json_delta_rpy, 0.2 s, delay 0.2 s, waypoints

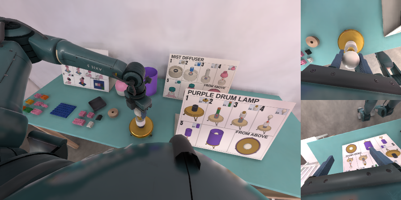R 273 -371 355, 0 0 -100, 0 100 0, 110. L 354 134 176, 0 0 -100, -49 -87 0, 44. Base. Head 14 49. Camera 105 19 572, 64 16 -75, 25 -97 0

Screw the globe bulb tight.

{"right": {"position": {"x": 0.1, "y": 0.3, "z": 0.0}}, "left": {"position": {"x": 0.1, "y": 1.0, "z": -0.2}, "rotation": {"roll": -0.3, "pitch": -0.2, "yaw": -51.1}, "grip": 0.34}, "base": {"forward": 0.2, "left": -0.1, "turn_left": 0.0}}
